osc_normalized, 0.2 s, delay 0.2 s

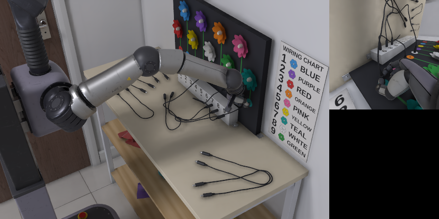R 677 -257 119, 61 -30 -73, 0 93 -37, 2, tips 15 28 90, 17 47 92, 6 38 52, -8 36 47. Base. Camera -104 -1130 1013, 36 70 -62, 87 -50 -6

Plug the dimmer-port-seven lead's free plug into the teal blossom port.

[0.000, 0.000, 0.000, 0.000, 0.000, 0.000, 1.00, 0.001, 0.006, 0.000, -0.001, -0.008, 0.000, 0.000, 0.000, 0.000, 0.000, 0.000, 0.000, 0.000, 0.000, 0.000]
